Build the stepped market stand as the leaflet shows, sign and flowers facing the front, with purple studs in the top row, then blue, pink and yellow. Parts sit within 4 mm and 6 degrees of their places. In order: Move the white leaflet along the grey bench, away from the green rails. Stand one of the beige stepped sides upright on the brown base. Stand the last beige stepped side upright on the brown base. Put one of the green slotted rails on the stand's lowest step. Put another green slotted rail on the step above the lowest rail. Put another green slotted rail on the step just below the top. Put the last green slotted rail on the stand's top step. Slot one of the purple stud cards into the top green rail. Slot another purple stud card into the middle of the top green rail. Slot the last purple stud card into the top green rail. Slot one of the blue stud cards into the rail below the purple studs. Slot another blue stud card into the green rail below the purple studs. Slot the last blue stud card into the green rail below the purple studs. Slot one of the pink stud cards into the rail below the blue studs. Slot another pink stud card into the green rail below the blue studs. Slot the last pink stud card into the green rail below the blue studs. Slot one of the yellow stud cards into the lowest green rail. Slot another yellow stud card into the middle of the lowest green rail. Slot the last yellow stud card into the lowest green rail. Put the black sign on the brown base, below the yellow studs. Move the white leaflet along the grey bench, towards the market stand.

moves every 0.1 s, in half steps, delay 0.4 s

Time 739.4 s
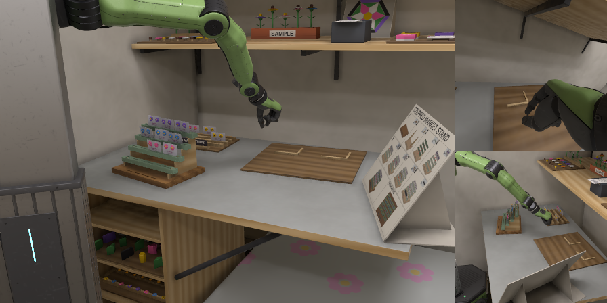C517 R532595646490594532587493549000t521537625i522557626m506534578r490533567e490499574

R496498502 B503500560
R497498501 B503500567
B504500572
R497500500 B504500575
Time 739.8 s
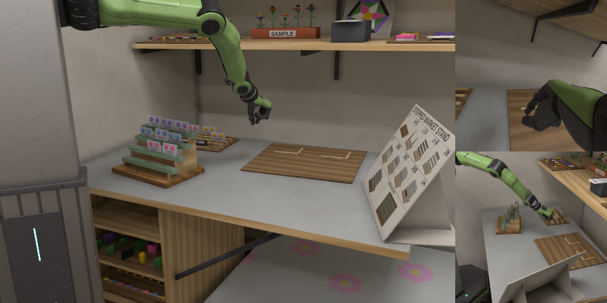C517 R522594660488594531583492556000t521537625i522557626m506534578r490533567e486499585

B504500577
B504500576
B504500573
B504500567
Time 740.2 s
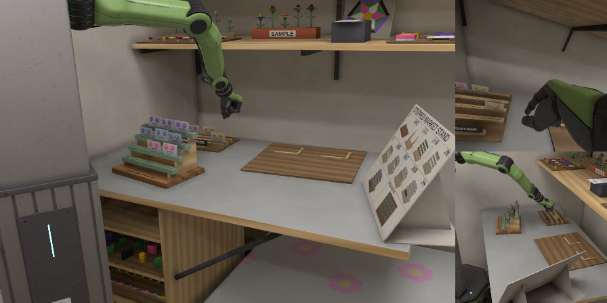C517 R493594689481594528569492572000t521537625i522557626m506534578r490533567e473499608

B503500561
B503500552
R502500499 B502500542
B502500530
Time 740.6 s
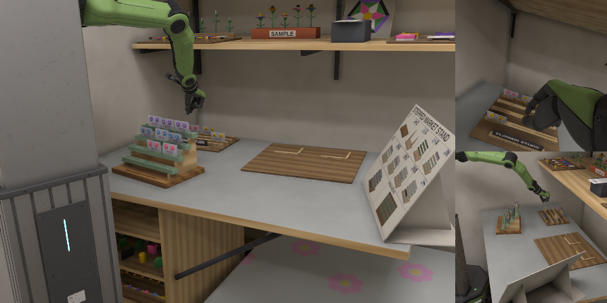C517 R453594715476594523551492586000t521537625i522557626m506534578r490533567e453499632

R504500500 B501500518
B500500507
R504500499
hold
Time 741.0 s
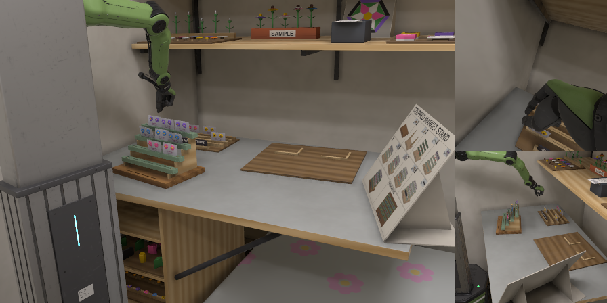C517 R422594727472594519537492593000t521537625i522557626m506534578r490533567e435499645

hold
R498498501
hold
hold
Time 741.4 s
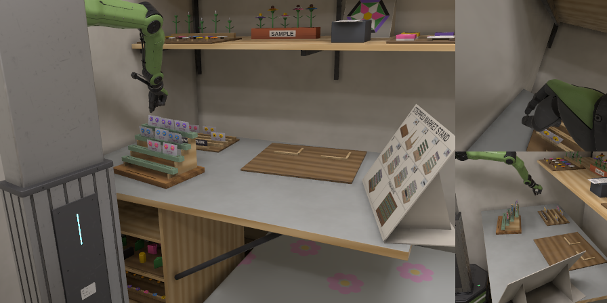C517 R416594729472594518533492594000t521537625i522557626m506534578r490533567e431499647

R500498500
R500492504496496501500
R497484510491488504500
R490470519490476502500
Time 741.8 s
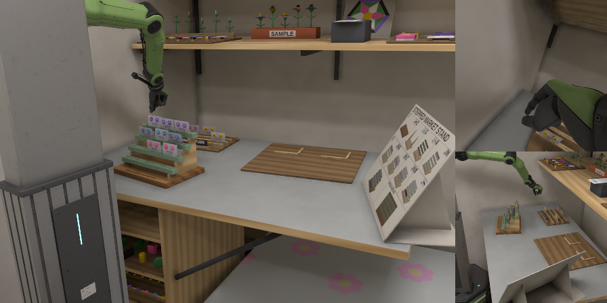C517 R416594729472594518533493594000t521537625i522557626m506534578r490533567e431499647

R483458526490466496500
R475452534497462482500
R472452539508460471500
R475456545516464464500
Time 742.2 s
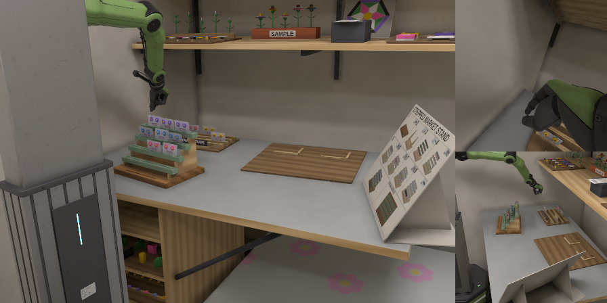C517 R416593730470594513530496595000t521537625i522557626m506534578r490533567e430497648

R480462547522472459500
R489468548529482458500
R495470543532490457500
R502468538535496458500
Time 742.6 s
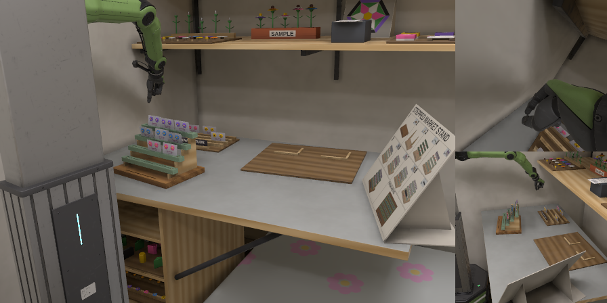C517 R411583737479598504502496600000t521537625i522557626m506534578r490533567e423492654

R506464532537500457500
R513460523538506459500
R517458515537510464500
R516456507534512467500
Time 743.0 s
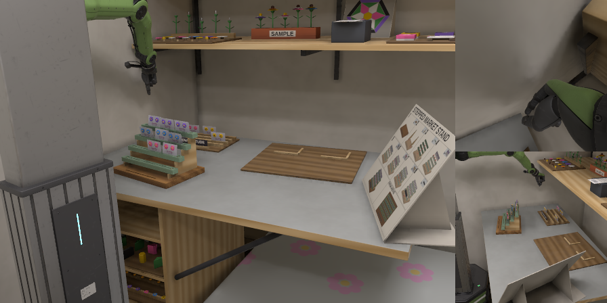C517 R410576748509597523482479596000t521537625i522557626m506534578r490533567e416487658

R514460499532512472500
R511468496524510480500
R509476496516508487500
R507488495508504493500
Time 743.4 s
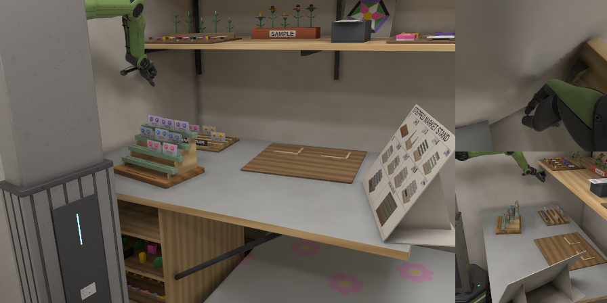C517 R414567754537580547476460588000t521537625i522557626m506534578r490533567e413486659

R503496497503502497500
hold
hold
R500500500
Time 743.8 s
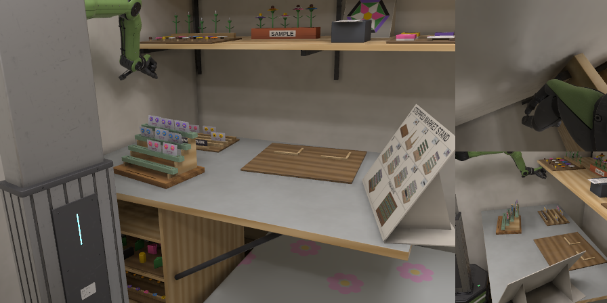C517 R417559754553563557475448582000t521537625i522557626m506534578r490533567e411485660

R500504500
R500512500e498512501
R498522501e502524499
R500530500e504534499
R500538500e500538500
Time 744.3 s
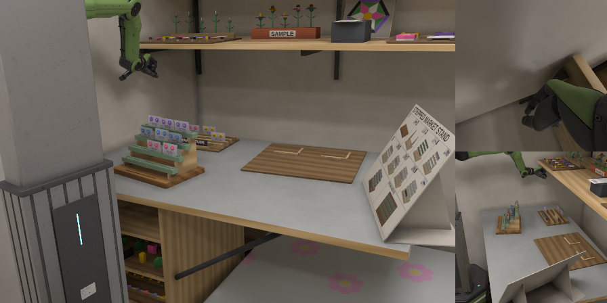C517 R417559754554562557475447581000t521537625i522557626m506534578r490533567e411486660

R500546500e493542503
R498552501e485546506
R498552501e487546505
R498548501e494544502
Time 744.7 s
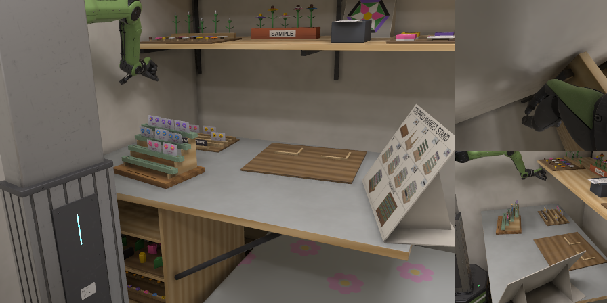C517 R417563754554562557475447581000t521537625i522557626m506534578r490533567e411490660

R498544501e500544500
R500544500e498544501
R500546500e498544501
R498544501e498544501
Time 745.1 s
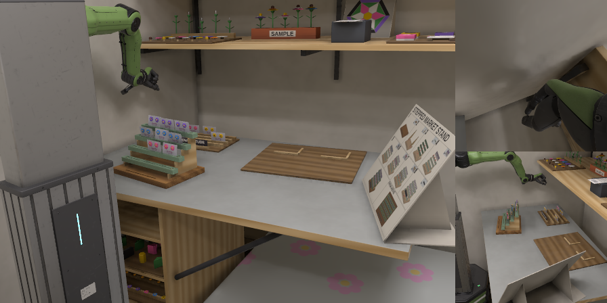C517 R417574754554562558475447581000t521537625i522557626m506534578r490533567e409500661

R498544501e500544500
R500544500e500544500
R500544500e498544501
R498544501e498544501
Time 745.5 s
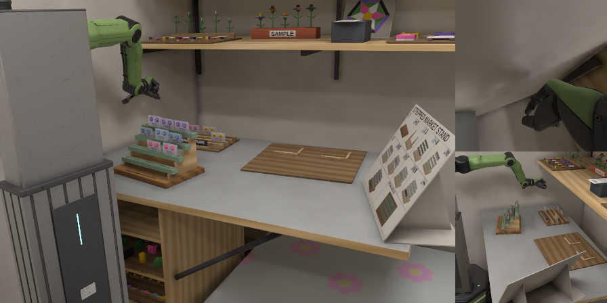C517 R417584754554562558475447581000t521537625i522557626m506534578r490533567e409510661

R498544501e498544501
R497544499e500544500
R499546498e498544501
R500544500e498544501
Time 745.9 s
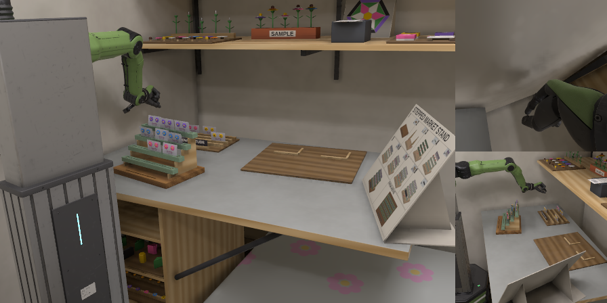C517 R417594754554562558475447581000t521537625i522557626m506534578r490533567e409520661

R499544503e498544501
R498546501e496544501
R498544501e498544501
R500544500e498544501
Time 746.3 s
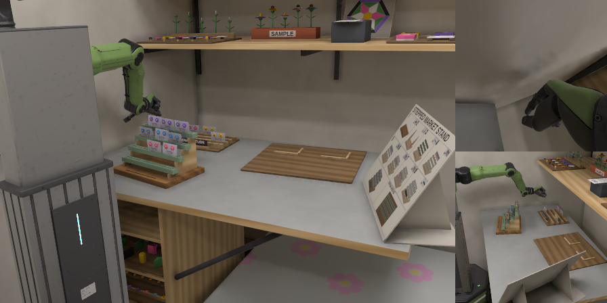C517 R417604754554562557475447581000t521537625i522557626m506534578r490533567e409530661

R500546500e498544501
R500544500e500544500
R498536501e509540496
R497526499e513534495
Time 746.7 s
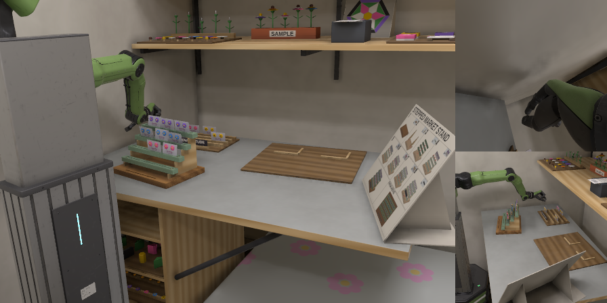C517 R417614754554562558475447581000t521537625i522557626m506534578r490533567e409540661

R500516500e506520498
Re498508501
R499502498
hold
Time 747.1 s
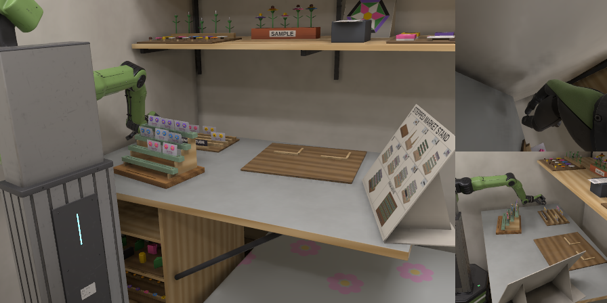C517 R417623754554562557475447581000t521537625i522557626m506534578r490533567e410550660

hold
hold
R507486517503502507500
R516470535505502513500
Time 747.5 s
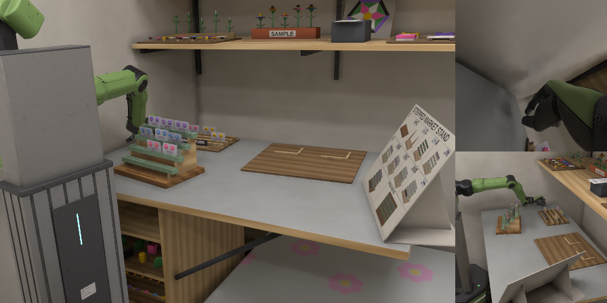C517 R417625754554562557475447581000t521537625i522557626m506534578r490533567e411553660

R526456550508504520500
R534444558511504528500
R542428561511506534500
R552418559511506539500
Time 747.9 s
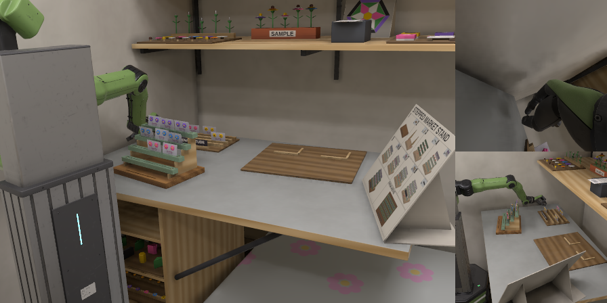C517 R418623756552563558478445580000t521537625i522557626m506534578r490533567e411552660

R560420549507506545500
R565426534504506548500
R569444516498508550500
R568464497492510550500
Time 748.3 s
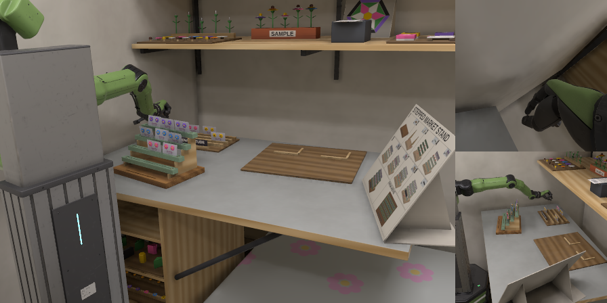C517 R426610769540569561494436576000t521537625i522557626m506534578r490533567e411552660

R566494476486510546500
R564524460481512544500
R557552447478512541500
R548572442477510535500
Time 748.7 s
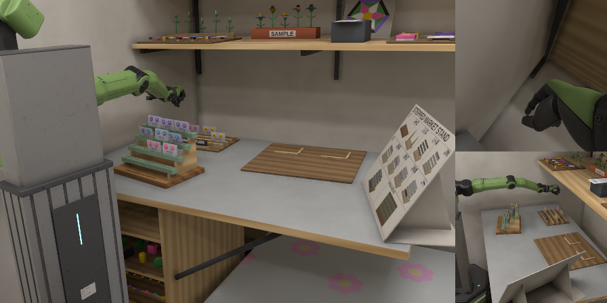C517 R440596775516579559522439576000t521537625i522557626m506534578r490533567e412553659

R532570451482508524500
R516558465488506513500
R505542481495504504500
R501526491498502501500
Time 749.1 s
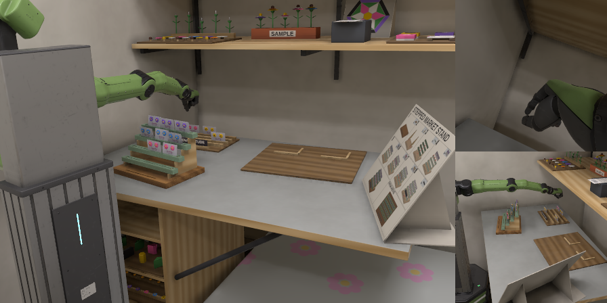C517 R452604765493588546546462580000t521537625i522557626m506534578r490533567e418557657

R500512496
R501504497
hold
hold
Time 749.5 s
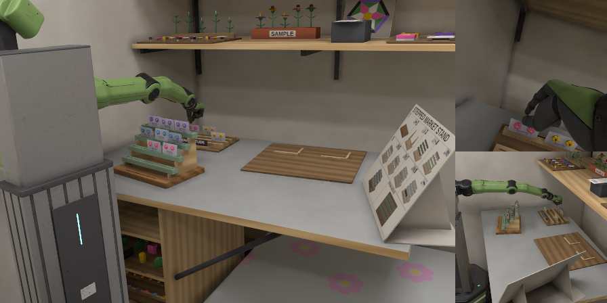C517 R455616758486590541552472581000t521537625i522557626m506534578r490533567e423559654

hold
R500510500505502496500
R497520499510502492500
R497522499509502490500
R497516499505502491500
R499510498500500494500
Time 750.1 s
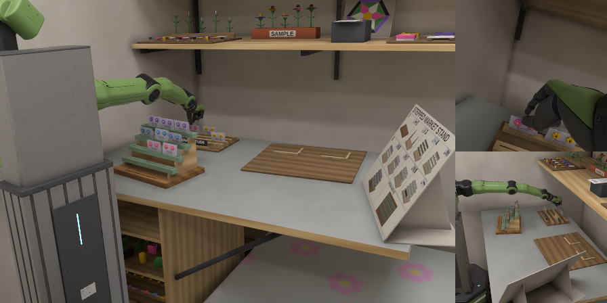C517 R455617758486591540552472581000t521537625i522557626m506534578r490533567e423560654

R497504499494500496500
hold
hold
hold
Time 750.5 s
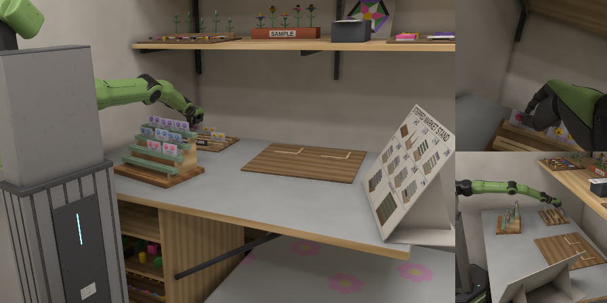C517 R455621758492589545551465578000t521537625i522557626m506534578r490533567e425560653

R501500497
Rt501509497
hold
hold
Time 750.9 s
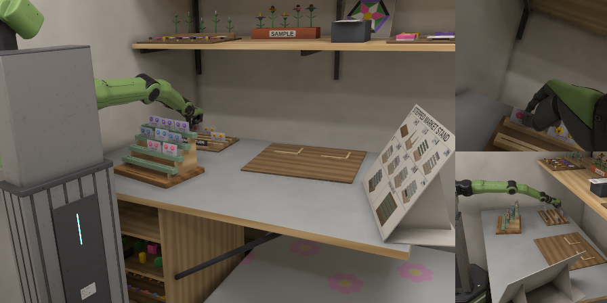C517 R455622758494590543551466579000t521537625i522557626m506534578r490533567e423560654

Rt500504499
Rt500505499
Rt499506499
Rt499507498
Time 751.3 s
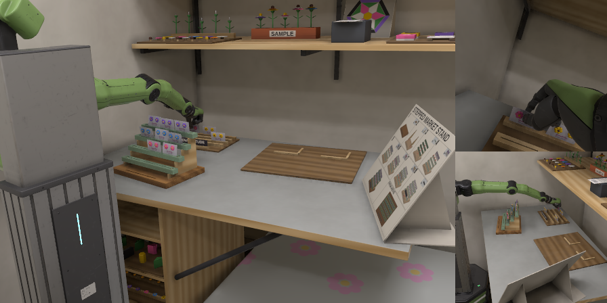C517 R455622758494590543551466579000t521543623i522558626m506534578r490533567e423560654

hold
Rt500506497
Rt501504497
hold
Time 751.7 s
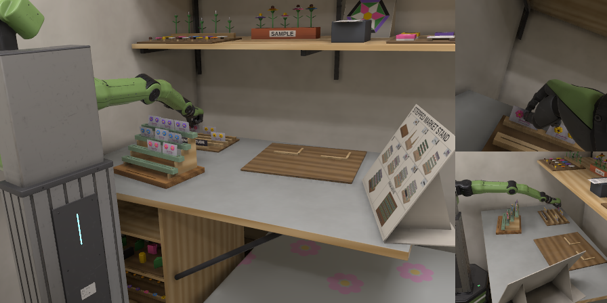C517 R455622758494590543551466579000t521546622i522559627m506534578r490533567e423560654

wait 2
R500496500
R500488500e500488500
R497474499e500474500
R497468499e500466500
R499474498e502474499
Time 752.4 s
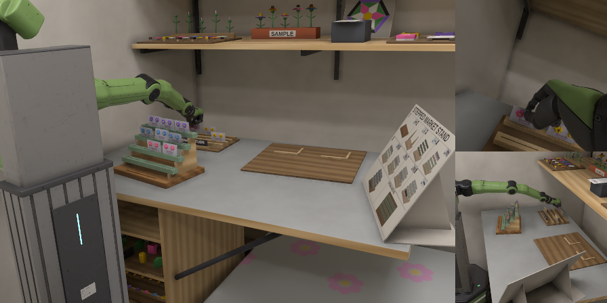C517 R455622758494590543551466579000t521548621i522560627m506534578r490533567e423560653

R499488498e502488499
hold
hold
hold
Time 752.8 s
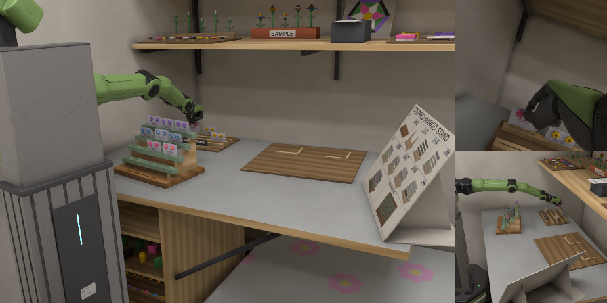C517 R455617758494590543551466579000t521548621i522560627m506534578r490533567e423555654

hold
R500494500
R500482500e500486500
R500468500e500470500
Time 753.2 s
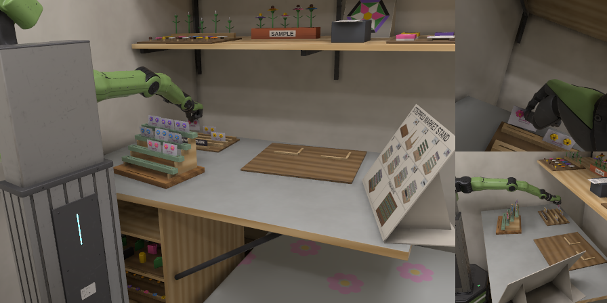C517 R455616757494590543551466579000t521548621i522560627m506534578r490533567e423554653

R499454498t500498502e500460500
R499444498t500496503e500456500
R497446497t500495503e500454500
R497452497t499496502e500456500
R499454496t499500500e500456500
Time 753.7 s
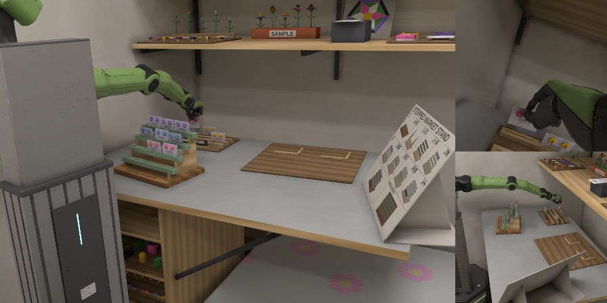C517 R455612758494590543551466579000t521548621i522560627m506534578r490533567e423550654

R499456496t500503499e500458500
R499462496t500504498e502458499
R499476496t501503498e502468499
Rt501504497
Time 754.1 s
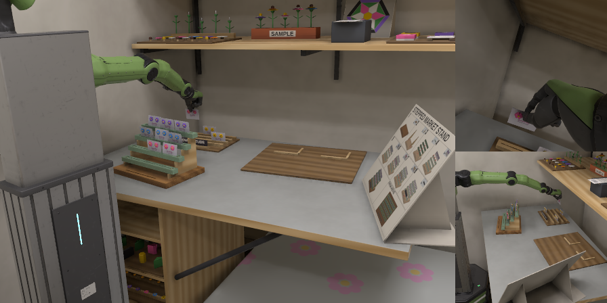C517 R455601758493590543550466579000t521543624i522558627m506534578r490533567e423540654

Rt501505496
Rt501506496
hold
hold
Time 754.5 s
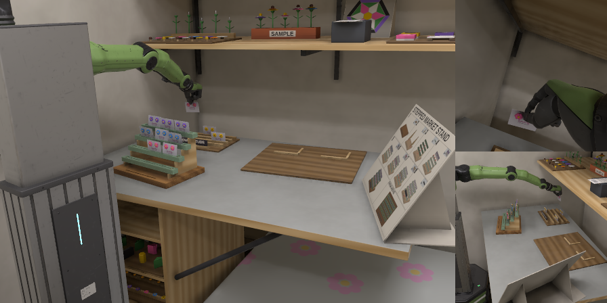C517 R455593757494590543551466579000t521545623i522558627m506534578r490533567e423531654

R489512494500500506500t500502501
R479526491501500513500
R481524490503500512500
R485514495501498508500
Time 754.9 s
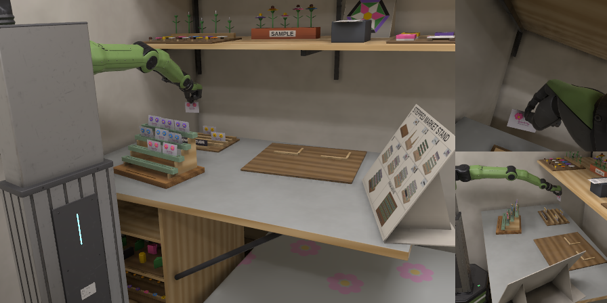C517 R455593758494590543551466579000t522549620i522560627m506534578r490533567e423531654

R492506497t500497501
R497502499501500502500
hold
hold
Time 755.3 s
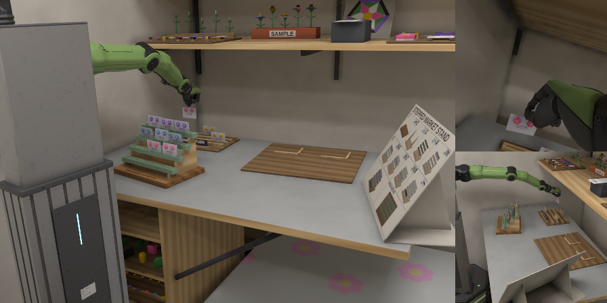C517 R452597756488589544553468579000t522550621i522559627m506534578r490533567e425532652

B500500499
B500500491
B500500477
R504500498 B500500460
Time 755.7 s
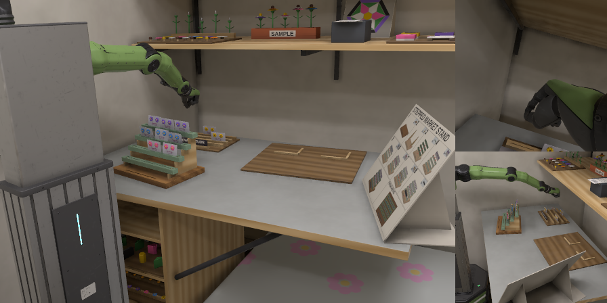C517 R451598756486589544553469579000t522547622i522559627m506534578r490533567e426533652

B500500447
R505500497 B500500438
R502498499500500500500 B500500433
R502498499 B500500432
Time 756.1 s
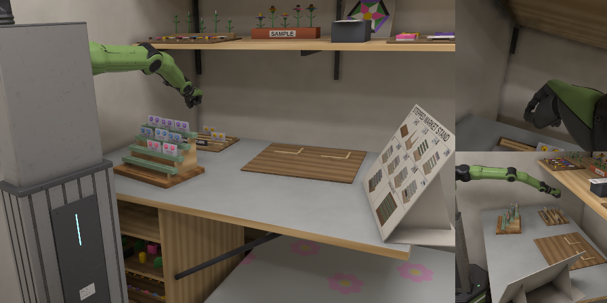C517 R457598753488589544556469577000t522547622i522559627m506534578r490533567e430532650

B500500437
B500500446
R497498503 B500500458
B500500473
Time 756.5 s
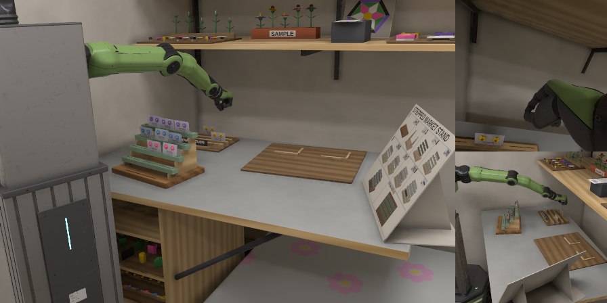C517 R495598733496589546569469566000t522547622i522559627m506534578r490533567e449533636

R496500504 B499500487
R493500504 B494500487
R497500500 B484500473
R504498493 B474501456
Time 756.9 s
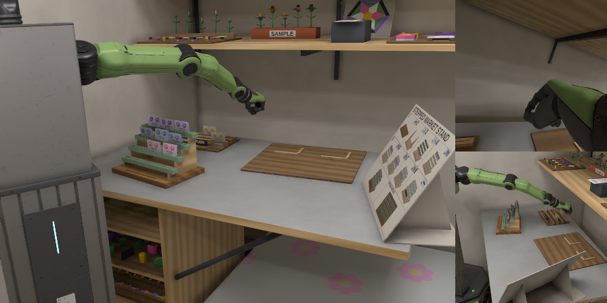C517 R527598708503589546579469553000t522547622i522559627m506534578r490533567e465533621

R510498487 B469501446
B470502446
B476501456
B485500475
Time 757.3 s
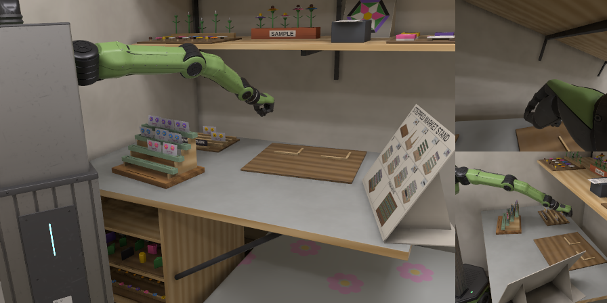C517 R536598698507589545582469549000t522547622i522559627m506534578r490533567e471532613

R493500510 B494500497
R493502510 B497500514
R497500508 B495500531
R498498503 B491500546
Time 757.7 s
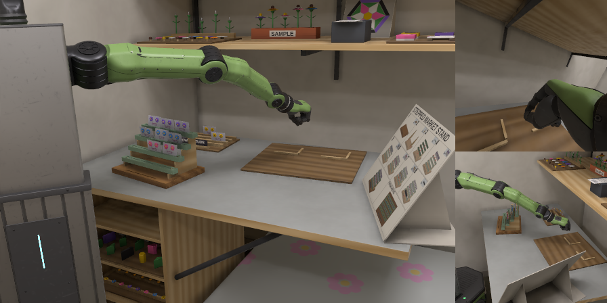C517 R566598655513589544588469535000t522547622i522559627m506534578r490533567e487533584

R497498500 B488500557
B486499565
R497500503 B485499569
B485499568
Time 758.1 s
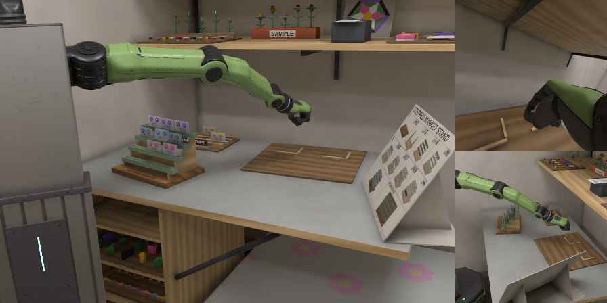C517 R562598661512589544587469538000t522547622i522559627m506534578r490533567e485532585

B486499563
B488500554
R502500499 B491500542
R503500498 B494500527
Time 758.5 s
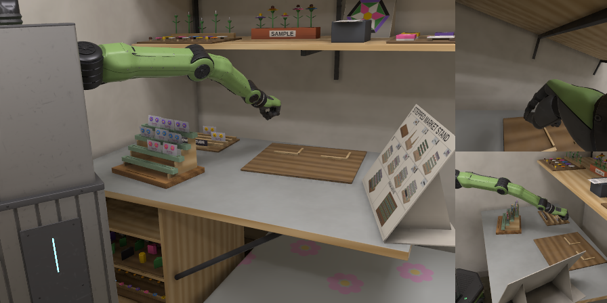C517 R534598689503589546578469554000t522547622i522559627m506534578r490533567e473532601

B497500512
R505500497
hold
hold
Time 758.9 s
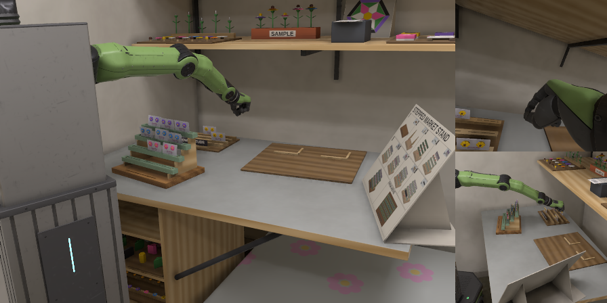C517 R506598708496589546568469566000t522547622i522559627m506534578r490533567e461532611

hold
R487484513502498499500
R473470529502494499500
R455462545504492495500
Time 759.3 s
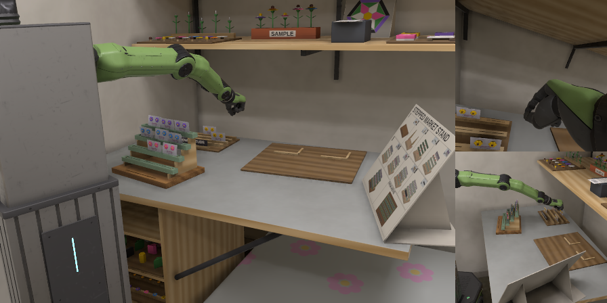C517 R503598710495589546567469568000t522547622i522559627m506534578r490533567e459532612

R437462554508492490500
R417464560511492488500
R402468558514492489500
R390474551515490490500
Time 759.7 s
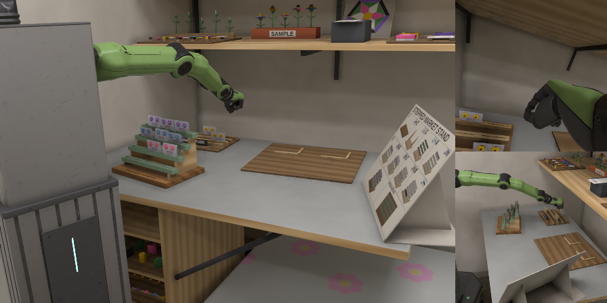C517 R500595713494588546565468569000t522547622i522559627m506534578r490533567e458531614

R385478542517490489500
R381484526520492490500
R378488506521494492500
R381490481520498494500
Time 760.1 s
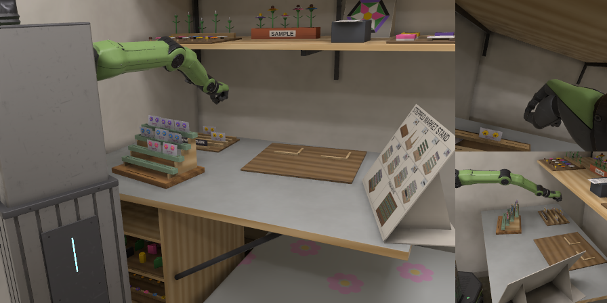C517 R483587726498585553558458570000t522547622i522559627m506534578r490533567e450526620

R390492456518502498500
R402498432513506501500
R413504415509508506500
R421510408502508511500
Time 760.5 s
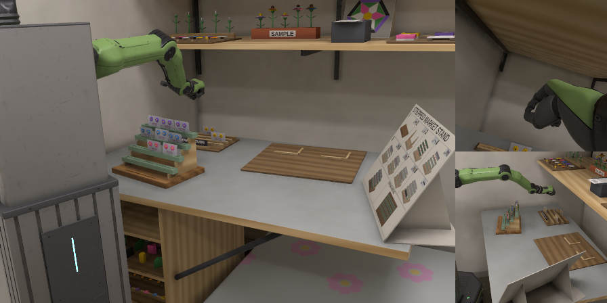C517 R458584732501577564550444566000t522547622i522559627m506534578r490533567e444520624

R424512406497506514500
R422512407494504516500
R422512410490500518500
R418510412488498519500
